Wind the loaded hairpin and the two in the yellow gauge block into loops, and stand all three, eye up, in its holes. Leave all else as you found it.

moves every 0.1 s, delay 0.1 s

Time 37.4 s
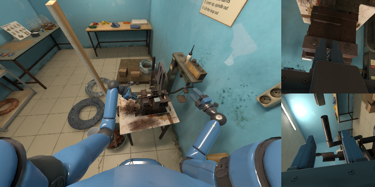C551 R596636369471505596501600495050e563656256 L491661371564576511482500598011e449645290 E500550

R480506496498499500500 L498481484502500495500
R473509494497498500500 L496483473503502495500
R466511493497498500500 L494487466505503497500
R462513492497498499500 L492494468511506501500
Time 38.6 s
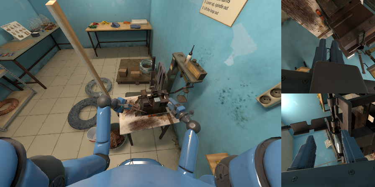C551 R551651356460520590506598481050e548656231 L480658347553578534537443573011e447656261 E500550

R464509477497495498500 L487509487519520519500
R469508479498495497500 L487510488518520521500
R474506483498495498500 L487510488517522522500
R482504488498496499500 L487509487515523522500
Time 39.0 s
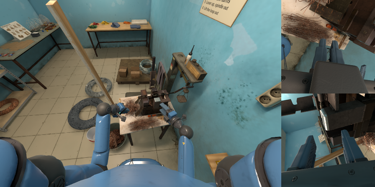C550 R537654346455525586511597478050e549653219 L474663342541581543573443539011e447657250 E500550

R489502493 L487509487514523522500
R495501497500499500500 L487509488513523523500
R498501499500499500500 L487509487512523523500
R500500500 L487509487510523523500
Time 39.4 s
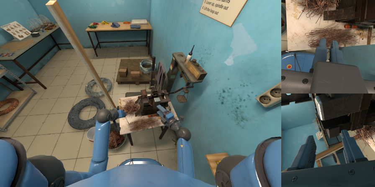C550 R532655343453526584513597477050e551652215 L468667336528583548595469499011e446657240 E500550

L488508488508522522500
L492505492506517516500
L495503495503510510500
L497502498501505505500
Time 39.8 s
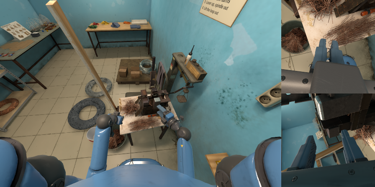C550 R532655343453526584513597477050e550652215 L464670332519585550595497469011e445656232 E500550

hold
hold
hold
B500500498
B500500493
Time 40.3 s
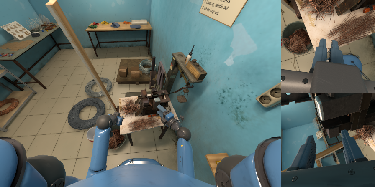C550 R532655343453526584513597477050e550652215 L463670331518585550594500467011e445656231 E500550

B500500486
B500499479
B500499472
B500499465
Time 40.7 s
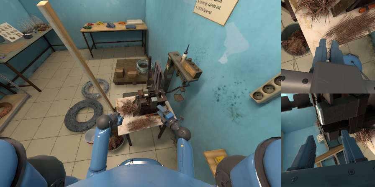C550 R532655343453526584513597477050e551652216 L463670331518585550594500467011e445656230 E500550

B500499458
B499499451
B499499445
B500499441
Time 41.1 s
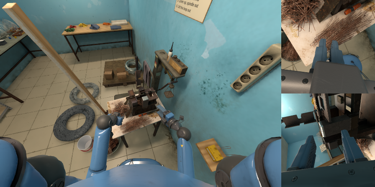C551 R532655343453526584513597477050e551652216 L463670331518585550594500467011e445656230 E500550

B500498436
B500498431
L501500500 B500498427
B500499424
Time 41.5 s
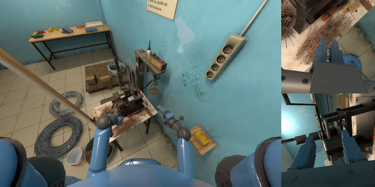C551 R532655343453526584513597477050e551652217 L463670331518585550594500467011e445656229 E500550

B499498421
B499498420
B500498419
B500498417
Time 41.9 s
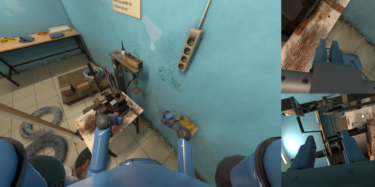C550 R532655343452526584513597477050e551652217 L463670331518585550594500467011e445656229 E500550

B500498417
B500498418
B500498419
B499498421
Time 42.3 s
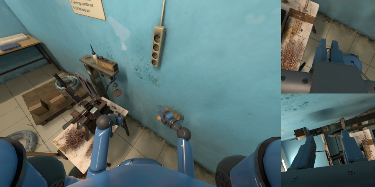C551 R532655343452526584513597477050e551652217 L463670331518585550594500467011e444656229 E500550

B499498424
B500498427
B500499431
B500499435
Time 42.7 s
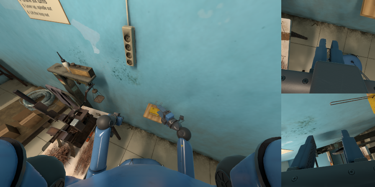C550 R532655343452526584513597478050e550652217 L463670331518585550594500467011e444656230 E500550

B500499440
B500498446
B499499452
B499499457
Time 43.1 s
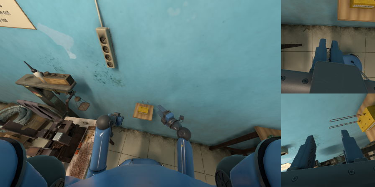C551 R532655343453526584513597477050e551652216 L463670331518585550594500467011e445656230 E500550

B500499464
B500499471
B500500478
B500500485
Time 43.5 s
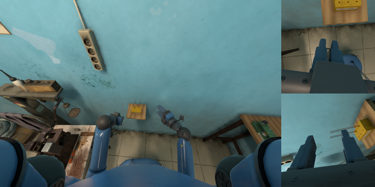C550 R532655343452526584513597477050e550652216 L463670331518585550594500467011e445656231 E500550

B500500493
hold
hold
L504498504502501499500
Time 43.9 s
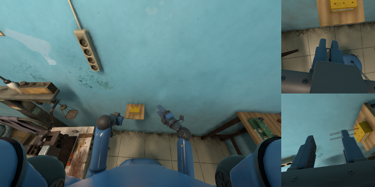C550 R532655343453526584513597477050e550652215 L463670331518585550594500467011e445656231 E500550

L510496510504502499500
L518493519506504498500
L526489527509505496500
L534486535512506495500
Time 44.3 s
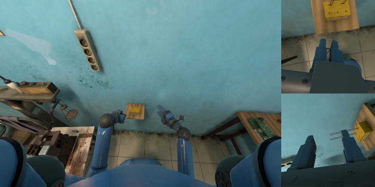C550 R532655343453526584513597477050e551652216 L469668338522581555593500463011e445656234 E500550

L539484540514506494500
L540485541513506493500
L537488538511505494500
L529497531508503496500
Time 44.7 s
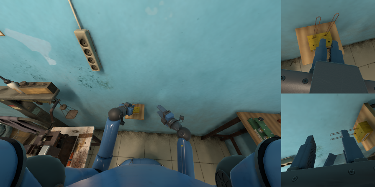C550 R532655343453526584513597477050e550652215 L486662355533567567589500455011e446657245 E500550

L520505524505501497500
L511508515
L505506508
L501503503
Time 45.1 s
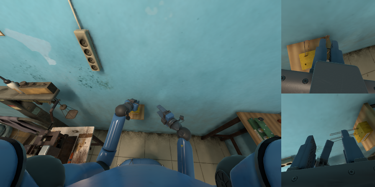C551 R532655343453526584513597477050e550652215 L493664364537561570589500453011e449657252 E500550

L500501500
hold
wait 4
L500500501
hold
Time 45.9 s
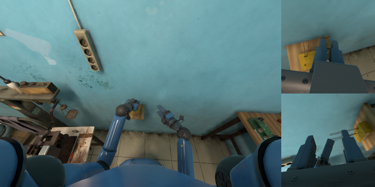C550 R532655343453526584513597477050e550652215 L494664364537561570589500454011e449657252 E500550

hold
hold
L500503499499501500500
L500507498
L500511499499501501500
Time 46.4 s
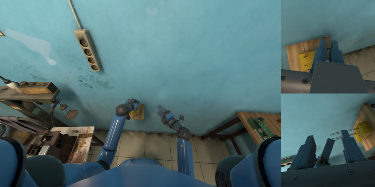C550 R532655343453526584513597477050e550652215 L494665364537562569588500453011e449657253 E500550

L501514500
L501515500500500500500
L500515499
L500511499
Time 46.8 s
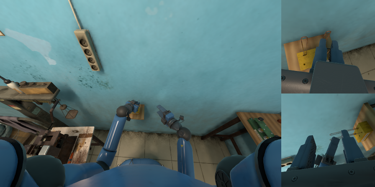C550 R532655343453526584513597477050e550652215 L494671364537563569588500452011e448657251 E500550

L500507500500500500510
L500503500
hold
hold
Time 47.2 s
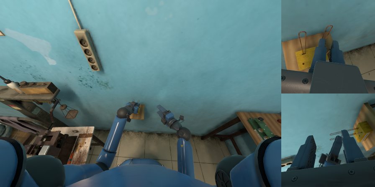C550 R532655343453526584513597477050e550652215 L494674364537562569588500452020e448657250 E500550

L500500500
hold
hold
L499497498
L497493495500500500509
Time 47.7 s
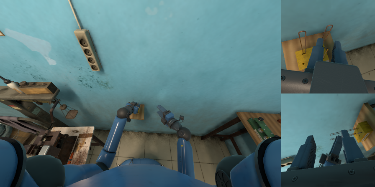C550 R532655343453526584513597477050e550652215 L494674364537562569588500452021e448657250 E500550

L494488492500498501500
L492484491500496501500
L490485495499491503500
L488487500499485505500
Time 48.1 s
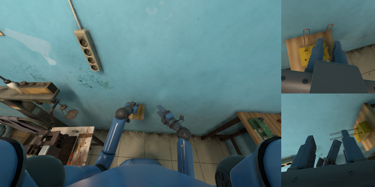C551 R532655343453526584513597477050e550652215 L491669361535563570589501455027e447657248 E500550

L487490506500479506500
L487494509501476506500
L490495508502481505500
L494497504502488503500
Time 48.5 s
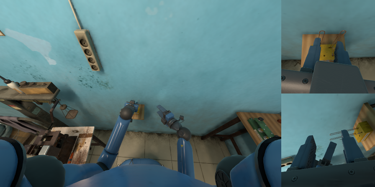C550 R532655343453526584513597477050e550652215 L486665363508565576598508483030e449657251 E500550

L497498502501494501500
hold
hold
hold
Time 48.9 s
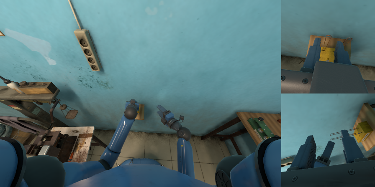C550 R532655343453526584513597477050e550652215 L484664364497564577599511494030e451657253 E500550

hold
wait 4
L500502501
L500504504
L500506508500499501500
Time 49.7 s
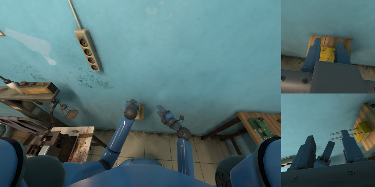C550 R532655343453526584513597477050e550652215 L484665364498564577599511494030e451657253 E500550

L500508511
L500511514
L500512515500500500476
L499509512
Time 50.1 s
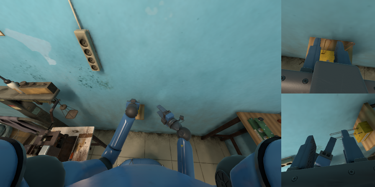C550 R532655343453526584513597477050e550652215 L484669369496564577599512495030e452656256 E500550

L499506508
hold
hold
hold
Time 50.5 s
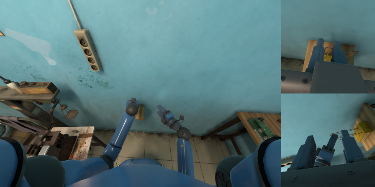C551 R532655343453526584513597477050e550652215 L484672373496564577599512495012e453656258 E500550

hold
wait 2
L501497500
L501492500
L502485500
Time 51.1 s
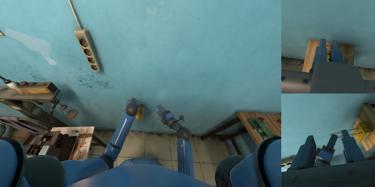C550 R532655343453526584513597477050e550652215 L484671373496564577599512495011e453656258 E500550

L503479499
L503475498
L501474496499500499500
L496479486496502496500
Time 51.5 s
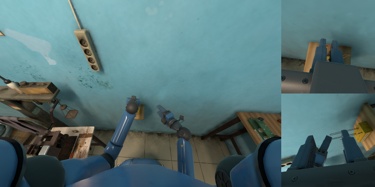C550 R532655343453526584513597477050e550652215 L485663372497564577599512495011e454655261 E500550

L490487474494505492500
L482496460491508489500
L477503449488510486500
L475506444487510485500
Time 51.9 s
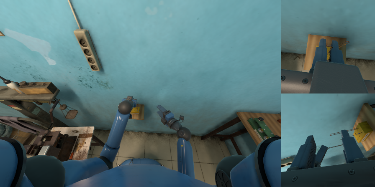C551 R532655343452526584513597477050e550652215 L481657361509570571599500487011e450656255 E500550

L476506446488509486500
L482505459491507489500
L489504475494504493500
L495502488496501497500
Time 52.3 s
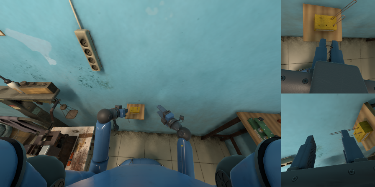C550 R532655344453526584513597478050e551652216 L472659340533576556594477476011e446657240 E500550

L499501497
hold
hold
hold
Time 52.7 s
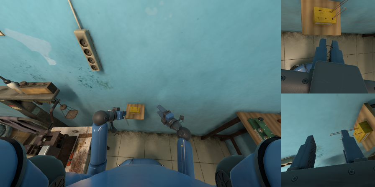C551 R532655343453526584513597477050e550652215 L470660336536577553593474476011e446657237 E500550

hold
L499500500
hold
L499500500
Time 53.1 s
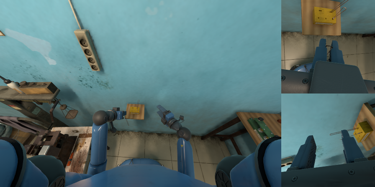C550 R532655343453526584513597477050e550652215 L470660337536577553593474476011e446657238 E500550

hold
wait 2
B500500501
B500500506
B501500514
